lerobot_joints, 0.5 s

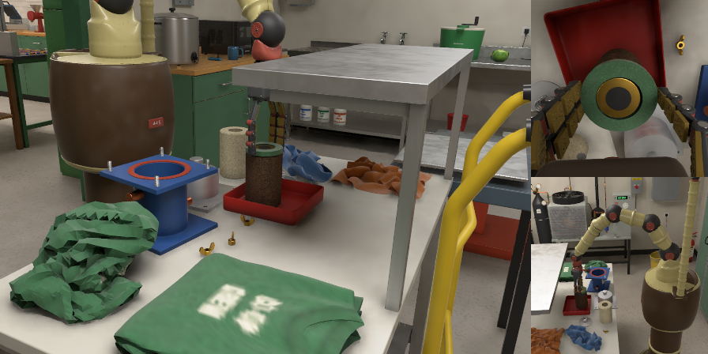R joints 5 34 32 77 0 36 -5, 661 -58 161, 0 0 -100, -1 -100 0, 92. Torso joints 364. Camera 1329 -1020 483, -54 78 -33, 82 57 3
{"j1.pos": 5.3, "j2.pos": 34.5, "j3.pos": 32.0, "j4.pos": 77.0, "j5.pos": -0.1, "j6.pos": 36.3, "j7.pos": -4.6, "grip.pos": 69, "t1.pos": 363.6}

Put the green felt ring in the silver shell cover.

{"j1.pos": 6.5, "j2.pos": 27.5, "j3.pos": 32.9, "j4.pos": 82.9, "j5.pos": -0.1, "j6.pos": 36.5, "j7.pos": -5.8, "grip.pos": 63, "t1.pos": 363.6}
